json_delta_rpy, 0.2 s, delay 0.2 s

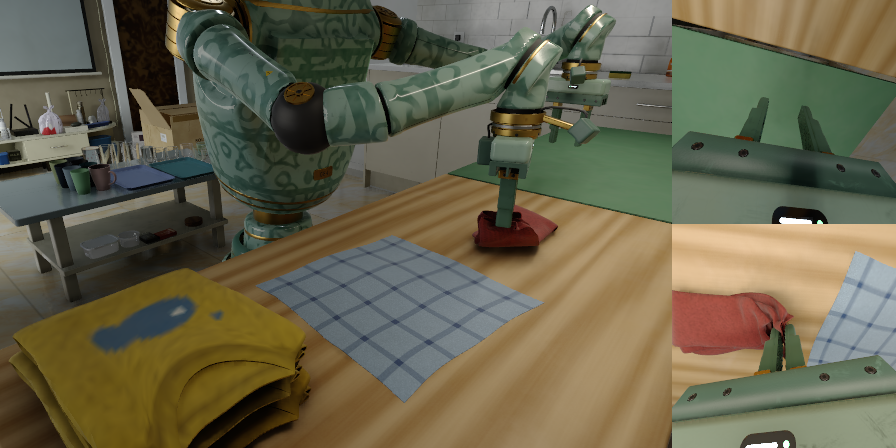R 601 -76 844, 4 0 -100, 30 -95 1, 6. L 550 332 892, 0 0 -100, -100 -1 0, 40. Base. Camera 829 -694 1083, -62 68 -38, 74 68 1

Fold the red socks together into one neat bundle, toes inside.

{"right": {"position": {"x": -9.2, "y": 38.6, "z": 15.0}, "rotation": {"roll": -3.5, "pitch": -2.5, "yaw": -0.4}, "grip": 0.00}}
